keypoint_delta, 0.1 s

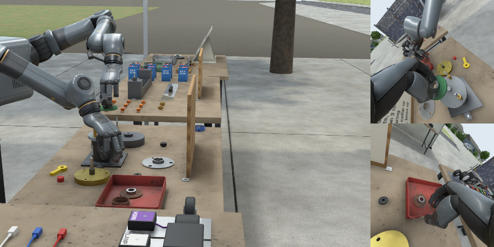R -219 478 1342, 0 100 0, 77 -1 -64, 30, tips 17 23 123, 26 70 124, 6 70 124, -13 40 67. L -266 380 1626, 0 100 0, -4 0 100, 19, tips 16 -30 123, 25 -66 125, 6 -64 124, -14 -43 56. Base. Camera 591, 0 27 96, 100 -1 0

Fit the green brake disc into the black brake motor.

R500500500504500497497500503t500500500i500500500m500500500r500500499 L487507493499500486498500515t503481494i499511497m500508497r500500500 B500500500
